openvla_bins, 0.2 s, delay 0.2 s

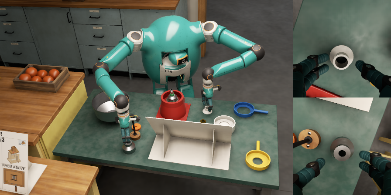R -104 207 1825, 9 79 60, 2 60 -80, 64, tips 0 -41 145, 12 40 146, -12 40 146. L 371 52 2059, 10 79 61, 18 59 -79, 50, tips 0 34 145, 12 -33 146, -12 -33 146. Base. Camera 2101, -9 -79 -60

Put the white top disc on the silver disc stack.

128 128 128 128 128 128 131 128 128 128 128 128 128 128 128 128 127 129 129 128 128 128 76 128 127 128 128 130 128 128 130 128 128 128 128
